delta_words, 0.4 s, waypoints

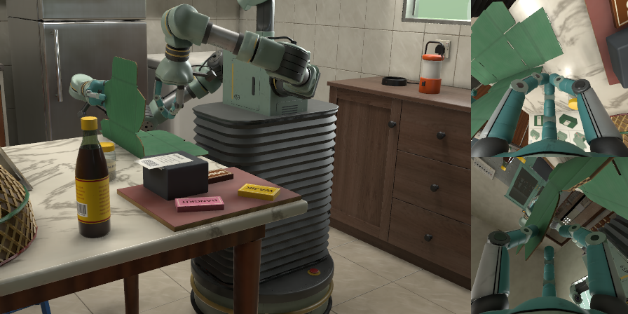R -388 319 1778, 61 1 -79, 78 16 60, 38, tips 0 -28 147, 22 13 146, -23 13 147. L -164 293 1436, -15 97 22, 53 26 -81, 0, tips 0 7 147, 7 -4 147, -6 -4 147. Base. Camera 453, 1 27 96, 100 -2 0

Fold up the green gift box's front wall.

R left 28 up 3 away 52 tipaway 2 tipleft 7 open 22t500490500i510506500m490506500 L right 2 up 1 away 2 ccw 2t500496497i494504497m506504497 B500500500
